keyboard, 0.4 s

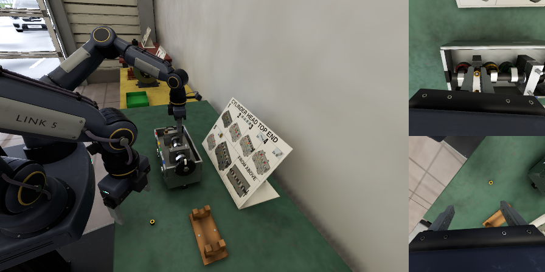R -159 423 291, 0 100 0, 37 0 93, 93. L -91 463 708, 0 100 0, 25 0 -97, 12. Base. Camera 629, 3 58 82, 100 -5 0

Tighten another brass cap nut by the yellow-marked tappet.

L> a1 w1 q7 z15
